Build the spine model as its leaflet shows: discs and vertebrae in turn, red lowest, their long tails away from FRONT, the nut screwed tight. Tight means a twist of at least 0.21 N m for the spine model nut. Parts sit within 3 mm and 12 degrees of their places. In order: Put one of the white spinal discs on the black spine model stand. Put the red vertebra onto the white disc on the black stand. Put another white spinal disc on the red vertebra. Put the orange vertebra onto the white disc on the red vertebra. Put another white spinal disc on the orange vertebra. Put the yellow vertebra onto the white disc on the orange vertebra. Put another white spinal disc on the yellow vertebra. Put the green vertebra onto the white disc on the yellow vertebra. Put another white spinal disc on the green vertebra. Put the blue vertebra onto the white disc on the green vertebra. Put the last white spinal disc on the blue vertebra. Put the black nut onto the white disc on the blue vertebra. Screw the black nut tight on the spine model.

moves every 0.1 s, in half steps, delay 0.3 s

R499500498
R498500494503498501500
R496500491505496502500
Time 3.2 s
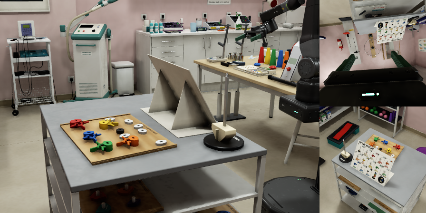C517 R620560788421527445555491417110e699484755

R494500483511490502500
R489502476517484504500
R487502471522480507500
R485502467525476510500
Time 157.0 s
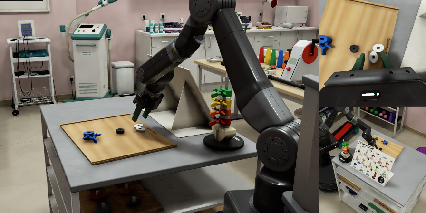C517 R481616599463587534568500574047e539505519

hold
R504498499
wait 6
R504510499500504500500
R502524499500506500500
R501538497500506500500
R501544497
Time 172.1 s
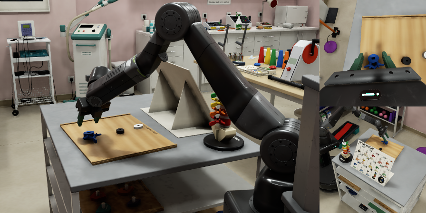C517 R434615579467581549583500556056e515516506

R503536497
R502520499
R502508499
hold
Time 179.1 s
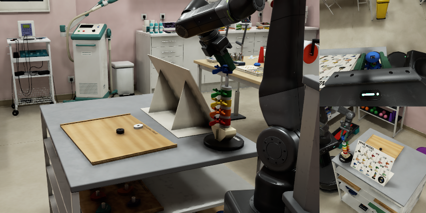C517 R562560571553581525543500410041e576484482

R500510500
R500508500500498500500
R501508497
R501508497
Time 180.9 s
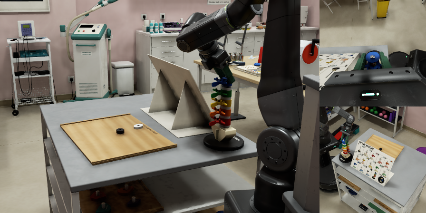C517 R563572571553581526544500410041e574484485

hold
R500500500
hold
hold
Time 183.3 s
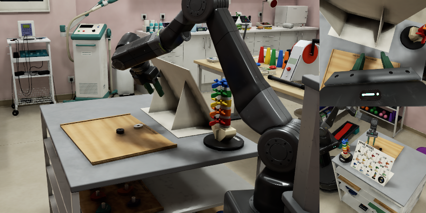C517 R495593598538583540573499431047e530507514

R459574534501494502500
R475560520
R489542511
R497524503
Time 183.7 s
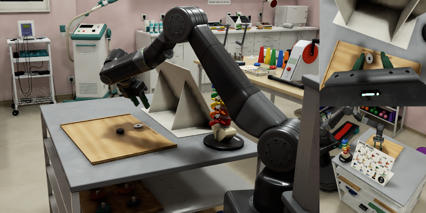C517 R482609607536584541576499436047e519522522

R502512499
hold
hold
R502498499
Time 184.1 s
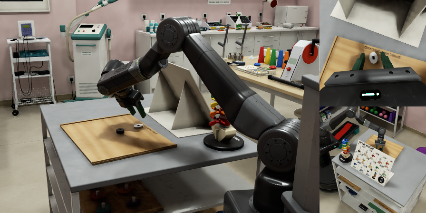C517 R481616609535584541577500436047e516526525

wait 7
R503496497
hold
hold
hold
hold
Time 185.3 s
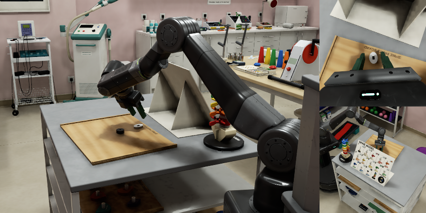C517 R481616609535584542577500436047e516526524

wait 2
R502510499
R502526499
R504540499
R504546499
R501536497
R501520497
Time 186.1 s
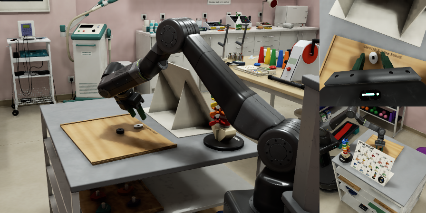C517 R481620609535584542577500436047e515528526

R501508497
hold
hold
R502496499500500500460
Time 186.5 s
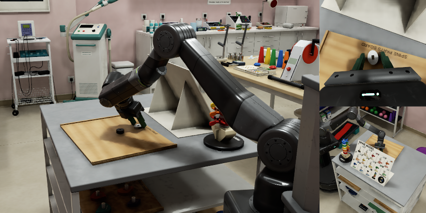C517 R481627609535584542577500436047e513531527

R502496499500500500460
R504498499500500500460
hold
R501498497
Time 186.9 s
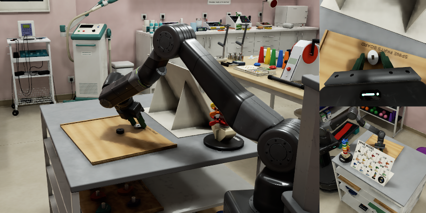C517 R481627609535584541577499436047e513531527

hold
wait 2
R502498499501500502460
R502498499501500502490
R504498499500500500490
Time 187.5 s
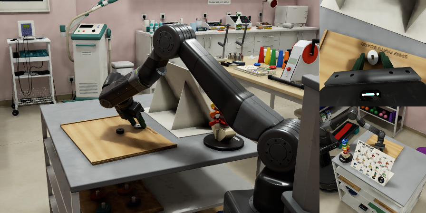C517 R481627609535584542577499436033e513531527

R504498499500500500490
hold
R501498497
hold
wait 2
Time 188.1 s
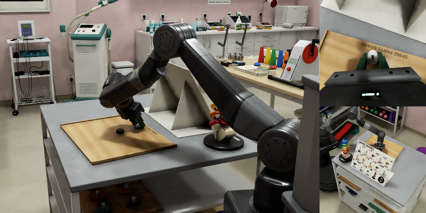C517 R481627609535584542577500436031e514531527

R504486499
R505470496500498500500
R513446489500494500500
R523426481502490499500
R534414472502484499500
R543414467500480500500
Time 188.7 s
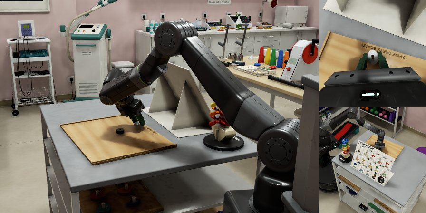C517 R482621608534584542578500438031e516526525

R548416463500476500500
R553420459499472498500
R556424456499472498500
R558426455500470500500
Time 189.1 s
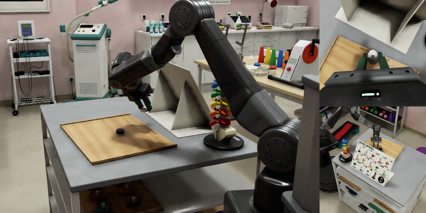C517 R490603601527584548587501450032e529509515

R560426454500468500500
R562428455498468501500
R564430459498466501500
R566432460497466499500
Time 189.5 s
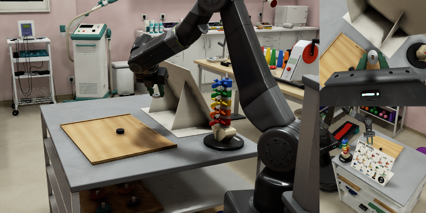C517 R503586591515583553596500473032e548493501

R569432461497468499500
R570432465500468500500
R572434471500470500500
R576436476499472498500
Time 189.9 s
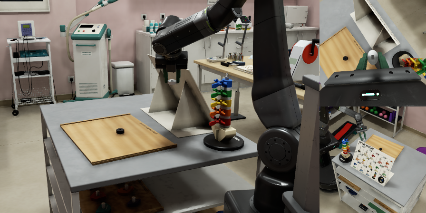C517 R517571583501584554600500498032e569485486

R580440481499474498500
R584446484499474498500
R590460483500476500500
R594478482500478500500
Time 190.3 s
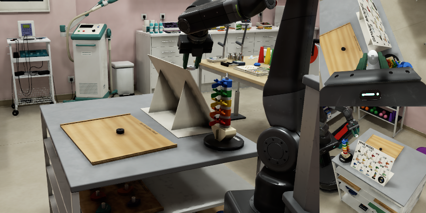C517 R534557577489584553598500521032e586483471

R587504480499480498500
R575528483501484497500
R550536490501490497500
R526534495
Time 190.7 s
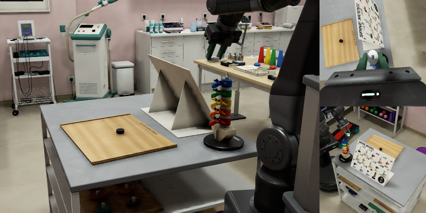C517 R553552573479584550593501538032e592484458

R508524499
R502514499500500500500
hold
hold
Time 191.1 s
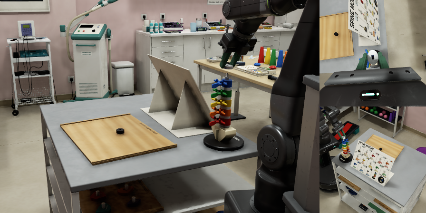C517 R560559571477584549591500542031e591484455

hold
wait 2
R499502503
R497502503
hold
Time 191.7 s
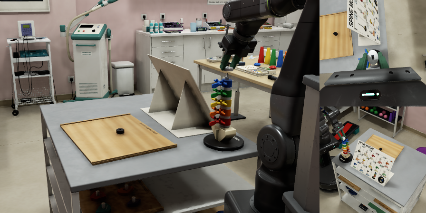C517 R561560571477584549591500542031e591484455

hold
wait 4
R502502499
R502504499500504500500
R500506500
